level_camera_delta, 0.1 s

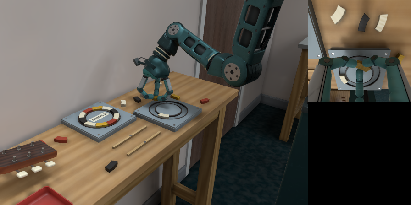R 18 466 962, -1 100 0, 92 1 39, 18, tips 0 -16 135, 14 8 137, -17 10 137. Base. Camera 508, 1 45 89, 100 -3 0

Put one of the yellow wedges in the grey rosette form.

R521503512501504499485t500501500i494497496m506497496 B500500500
